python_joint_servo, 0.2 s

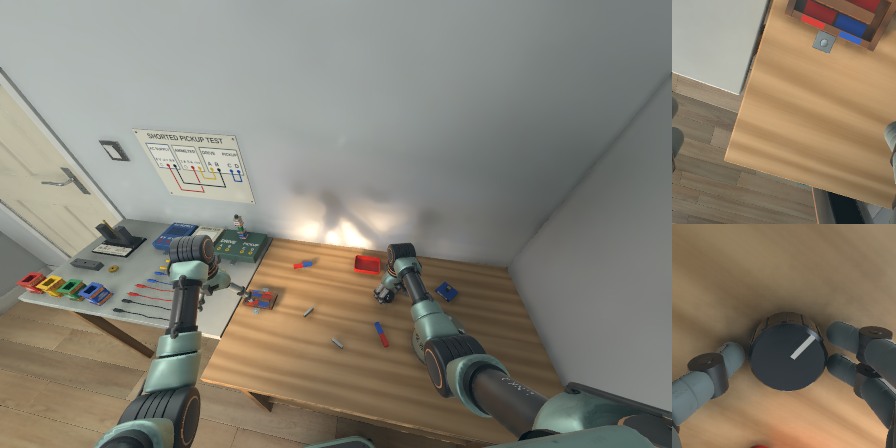R joints 27 4 61 4 -88 -113, 557 -274 21, 0 0 -100, -36 93 0, 52, tips 0 -34 145, 12 35 146, -12 36 147. L joints 24 6 90 6 -114 90, 530 272 158, 0 0 -100, 0 -100 0, 126, tips 0 75 145, 12 -74 147, -12 -74 147. Torso joints 822. Base. Camera 138 -12 790, 73 -10 -67, -14 -99 0
right.servo_j([0.464, 0.074, 1.068, 0.069, -1.530, -1.970])
right.gripper.move(0.052)
right.move_thumb(0.000, -0.034, 0.145)
right.move_index(0.012, 0.035, 0.146)
right.move_middle(-0.012, 0.036, 0.147)
left.servo_j([0.417, 0.099, 1.574, 0.100, -1.990, 1.571])
left.gripper.move(0.126)
left.move_thumb(0.000, 0.075, 0.145)
left.move_index(0.012, -0.074, 0.147)
left.move_middle(-0.012, -0.074, 0.147)
torso.move(0.822)
base.move(0.000, 0.000, 0.000)

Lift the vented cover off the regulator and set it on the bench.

right.servo_j([0.450, 0.081, 1.191, 0.076, -1.638, -1.964])
right.gripper.move(0.064)
right.move_thumb(0.000, -0.041, 0.145)
right.move_index(0.012, 0.039, 0.146)
right.move_middle(-0.012, 0.040, 0.146)
left.servo_j([0.416, 0.100, 1.575, 0.100, -1.991, 1.571])
